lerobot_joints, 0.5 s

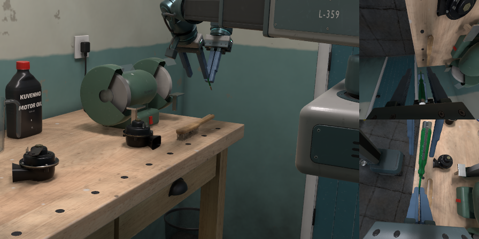R joints 40 165 165 22 -108 53, 610 -527 1072, -1 47 -88, 100 1 0, 2. L joints -39 150 161 33 -67 -58, 607 -425 1098, 0 -63 -78, 100 0 0, 40. Torso joints 795. Camera 14 922 1289, 42 -88 -22, -90 -44 4
{"right_j1.pos": 39.9, "right_j2.pos": 164.8, "right_j3.pos": 164.8, "right_j4.pos": 22.0, "right_j5.pos": -107.8, "right_j6.pos": 53.1, "right_grip.pos": 3, "left_j1.pos": -38.6, "left_j2.pos": 149.8, "left_j3.pos": 160.7, "left_j4.pos": 32.5, "left_j5.pos": -66.8, "left_j6.pos": -58.2, "left_grip.pos": 49, "t1.pos": 794.7}

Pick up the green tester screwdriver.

{"right_j1.pos": 40.2, "right_j2.pos": 164.4, "right_j3.pos": 164.4, "right_j4.pos": 23.2, "right_j5.pos": -109.0, "right_j6.pos": 53.7, "right_grip.pos": 0, "left_j1.pos": -38.7, "left_j2.pos": 150.7, "left_j3.pos": 161.7, "left_j4.pos": 32.4, "left_j5.pos": -66.8, "left_j6.pos": -58.0, "left_grip.pos": 49, "t1.pos": 794.7}
